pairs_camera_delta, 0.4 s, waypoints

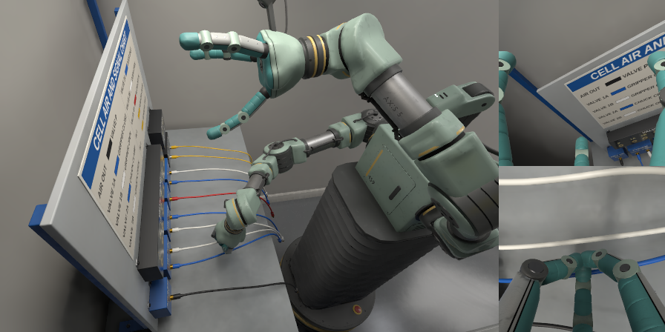R -85 259 846, -27 59 76, 91 41 0, 0, tips 0 -5 145, 6 2 146, -3 4 146. L -69 -128 375, -97 22 -7, -21 -73 65, 142, tips 0 82 147, 71 -41 147, -71 -41 147. Base. Camera 1732, 8 -67 -74

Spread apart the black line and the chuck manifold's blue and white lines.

R: position x=-30 y=+25 z=+4 rotation rx=-0.5 ry=-0.4 rz=+0.3 grip=+47 thumb thumb_x=+0 thumb_y=+27 thumb_z=-21 index index_x=-34 index_y=-17 index_z=-34 middle middle_x=+33 middle_y=-20 middle_z=-36 | L: position x=+0 y=+1 z=-1 rotation rx=-0.1 ry=+0.0 rz=+0.0 | base forward=+0 left=+0 turn_left=+0.0
